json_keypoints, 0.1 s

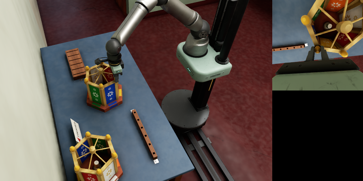R 624 121 213, 1 0 -100, -4 -100 0, 21. Camera 852 1023 1202, -23 -60 -76, -93 36 0
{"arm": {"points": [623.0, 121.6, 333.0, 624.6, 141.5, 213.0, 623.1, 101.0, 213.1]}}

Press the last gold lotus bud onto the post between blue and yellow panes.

{"arm": {"points": [623.7, 120.3, 332.0, 624.6, 147.0, 212.0, 622.6, 93.5, 212.0]}}
